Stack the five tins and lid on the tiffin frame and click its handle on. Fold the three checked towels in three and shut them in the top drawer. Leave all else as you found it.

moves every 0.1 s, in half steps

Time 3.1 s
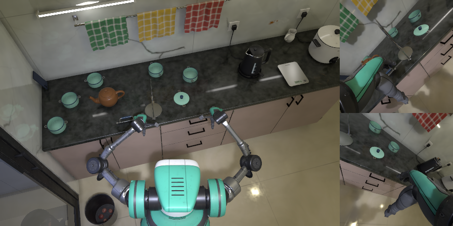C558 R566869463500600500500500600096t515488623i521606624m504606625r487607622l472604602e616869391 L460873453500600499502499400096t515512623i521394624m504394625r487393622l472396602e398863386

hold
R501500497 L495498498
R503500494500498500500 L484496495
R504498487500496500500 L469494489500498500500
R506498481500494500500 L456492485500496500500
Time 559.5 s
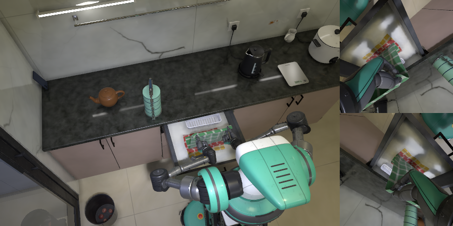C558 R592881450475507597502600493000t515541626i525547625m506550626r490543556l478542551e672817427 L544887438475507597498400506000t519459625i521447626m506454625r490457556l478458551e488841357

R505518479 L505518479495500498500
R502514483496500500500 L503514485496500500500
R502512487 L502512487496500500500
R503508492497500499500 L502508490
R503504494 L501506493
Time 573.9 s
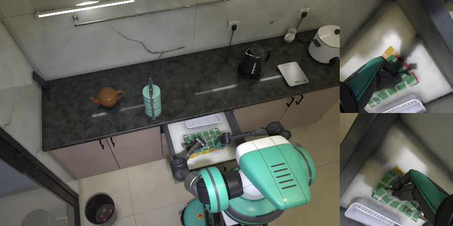C558 R589943464480559578515580442000t514540626i525546624m506550625r490543556l478542551e649836423 L539945457480559578485419557000t519459625i521448626m506455625r490457556l478458551e513851376

R504512482493502499500 L502504483493500499500
R505512484493500499500 L503504485493500499500
R503508489495500498500 L502502487495498498500
hold
R501500497
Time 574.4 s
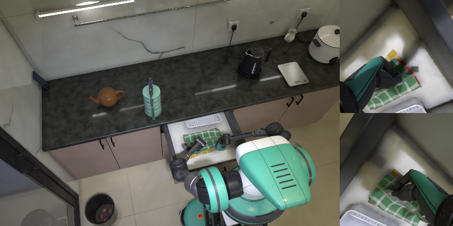C558 R589945461481563575515578439000t514540626i525546624m506550625r490543556l478542551e649837422 L540946454480563575484422561000t519459625i521448626m506455625r490457556l478458551e513851375

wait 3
Lr499500500
Rt503526489i496493497m499491494r500499501l500499501 Lt499477490i499512495m499506495r499501501l500500501
Rt502507496i499506501m500503498r500499502 Lt497494496i501499498m500492500r500502504l501502503
Rt501491498i500515501m500513500r500497506l501497505 Lt496509499i502489500m500484501r500502508l501502505
Rt501488499i501518501m501515501r500498508l501498507 Lt495514500i501487500m500482501r500501505l501502507
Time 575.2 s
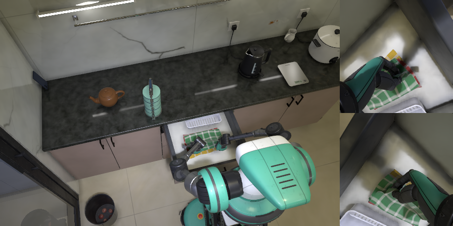C558 R589945461481563575515578439004t515537624i524555626m506558624r490540561l479539555e649837422 L540946454480563575484422561004t517462623i523441626m507444625r490459562l479461555e513851375

Rt501486500i499513498m501513501 Lt495516501i501489499m499482501
Rt500493500i499508499m500505500r500501503 Lt499507500i500496499m499493500r500500502l500500503
Rt500498500i499502500r500500502l500500501 Lt500501500
Rt500501500m500499500l500500501 Lm500502500r500500502
Lr500500502
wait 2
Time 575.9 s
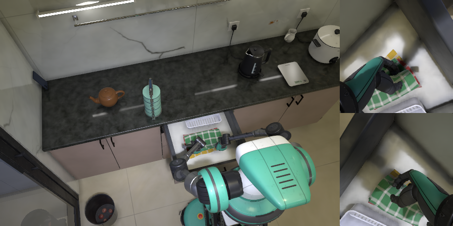C558 R589945461481563575515578439022t515528624i524565625m507566625r490540566l478539560e649837422 L540946454480563575484422561023t515472624i524434625m506435625r490459566l479461559e513851375

hold
R501500497 L500498496
R503500492497500499500 L502498490498502501500e491494500
R507498487 L501498481
R510496484497500499500 L501496477497500499500
R513498477497500499500 L502498470
